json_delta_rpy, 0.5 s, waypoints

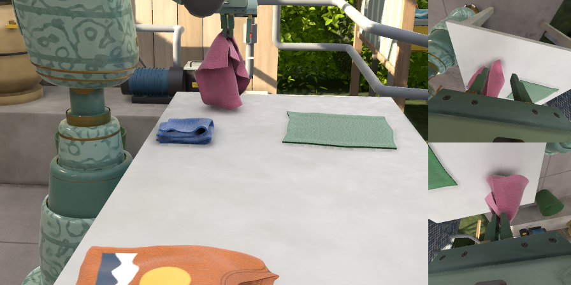R 403 -23 1033, 11 41 -91, -98 22 -2, 6. L 463 183 982, -7 -33 -94, 98 -22 0, 49. Base. Camera 189 -1631 1269, 10 94 -33, 99 -11 0

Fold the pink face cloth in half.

{"right": {"position": {"x": -5.0, "y": 1.7, "z": 7.0}, "rotation": {"roll": -1.4, "pitch": -0.2, "yaw": 7.5}, "grip": 0.05}, "left": {"position": {"x": -0.1, "y": 0.0, "z": 0.0}}}
